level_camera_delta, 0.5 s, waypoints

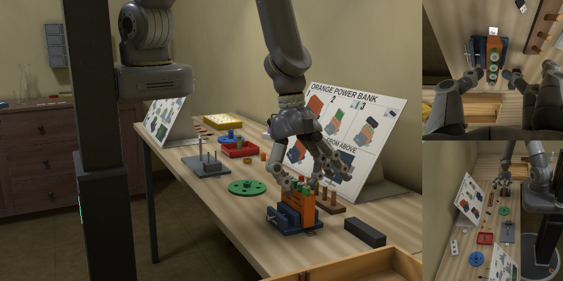R 194 351 860, 10 98 -15, 93 -4 37, 39, tips 0 -31 175, 30 108 170, 0 30 178, -30 107 170. Camera 1259, -1 27 96, 100 3 0

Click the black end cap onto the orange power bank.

R511464495501500501519t500490500i500516488m500509500r500517487
